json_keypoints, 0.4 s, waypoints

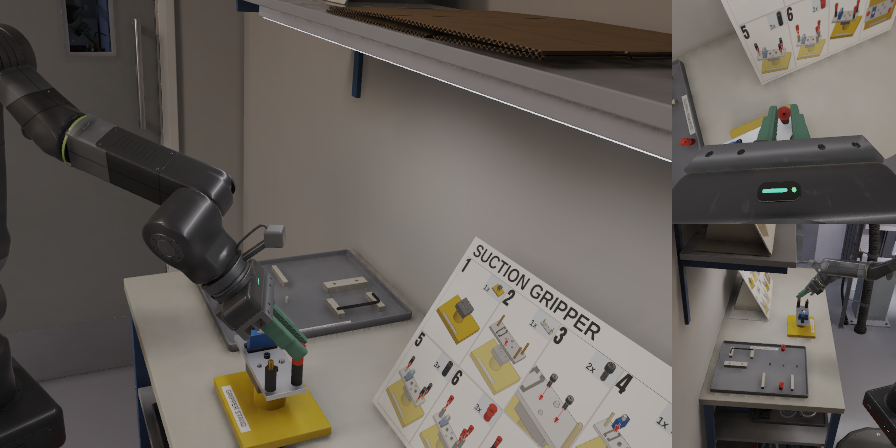R 324 -543 146, 49 -45 -74, -68 -74 0, 18. Base. Camera -212 -1095 644, 68 63 -38, 69 -72 6
{"arm": {"points": [264.9, -488.9, 235.5, 336.8, -529.2, 146.3, 311.2, -557.0, 146.3]}, "base": [0.0, 0.0, 0.000]}

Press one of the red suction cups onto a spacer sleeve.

{"arm": {"points": [264.6, -488.6, 238.2, 339.6, -524.6, 148.5, 307.4, -560.0, 148.5]}, "base": [-0.1, -0.2, 0.000]}
